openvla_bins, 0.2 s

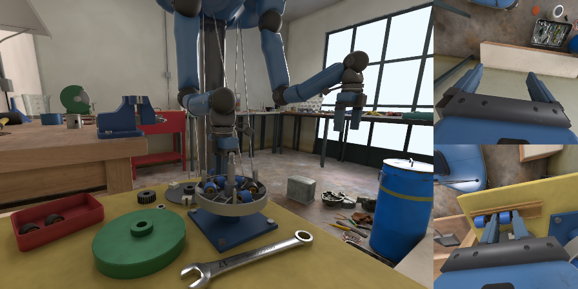R 16 94 613, -1 98 21, 52 18 -83, 30. L 476 -63 734, 0 98 20, 88 -9 47, 94. Base. Camera 248, 1 -98 -20

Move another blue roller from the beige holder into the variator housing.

128 128 128 128 128 128 0 128 128 128 128 128 128 255 128 128 128
